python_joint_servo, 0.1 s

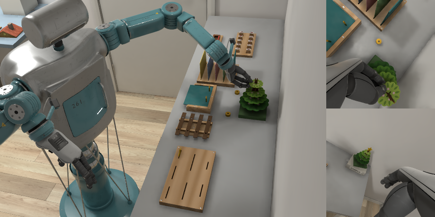R joints 104 63 -57 106 78 -98 38, 496 -334 391, 0 0 -100, 100 0 0, 96, tips 15 -12 123, 21 106 124, 4 106 125. L joints 106 67 -110 88 62 -60 -135, 601 527 170, 87 33 -36, 41 -8 91, 0, tips 19 -54 118, 22 -65 128, 5 -62 126. Torso joints 287. Base. Camera 1097 -653 1133, -49 57 -66, 80 59 -8
right.servo_j([1.815, 1.104, -0.991, 1.858, 1.369, -1.715, 0.670])
right.gripper.move(0.096)
right.move_thumb(0.015, -0.012, 0.123)
right.move_index(0.021, 0.106, 0.124)
right.move_middle(0.004, 0.106, 0.125)
left.servo_j([1.845, 1.172, -1.926, 1.543, 1.085, -1.046, -2.360])
left.gripper.move(0.000)
left.move_thumb(0.019, -0.054, 0.118)
left.move_index(0.022, -0.065, 0.128)
left.move_middle(0.005, -0.062, 0.126)
torso.move(0.287)
base.move(0.000, 0.000, 0.000)

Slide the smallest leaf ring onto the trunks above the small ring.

right.servo_j([1.816, 1.104, -0.990, 1.857, 1.369, -1.716, 0.670])
left.servo_j([1.838, 1.171, -1.925, 1.541, 1.083, -1.042, -2.358])
left.move_thumb(0.019, -0.062, 0.114)
left.move_index(0.021, -0.058, 0.126)
left.move_middle(0.005, -0.058, 0.124)
